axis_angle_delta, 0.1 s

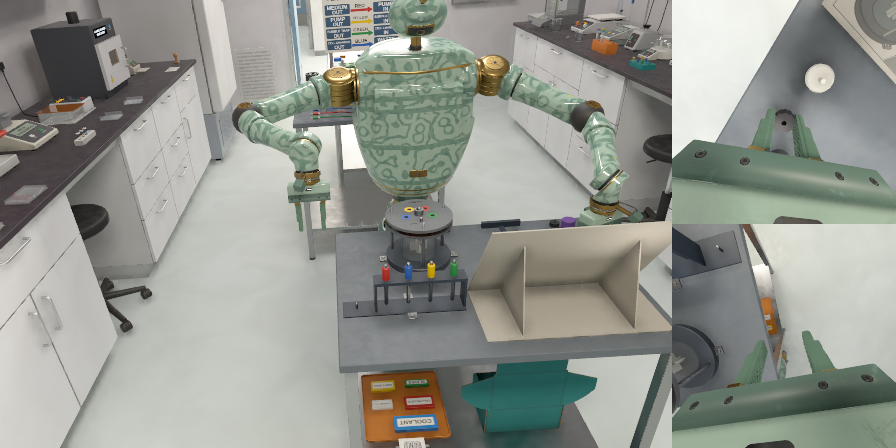R 480 -348 146, 20 0 -98, 0 -100 0, 50. L 522 423 28, -1 1 -100, 37 -93 -1, 25. Base. Camera 1685 -284 821, -87 0 -49, 4 100 -7

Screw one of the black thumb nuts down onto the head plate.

right position: 0.0 0.0 0.0
left position: 0.1 -3.3 2.1; rotation: -0.28 0.95 -0.16 0.1; gripper: 0.0
base: 0.0 0.0 0.0
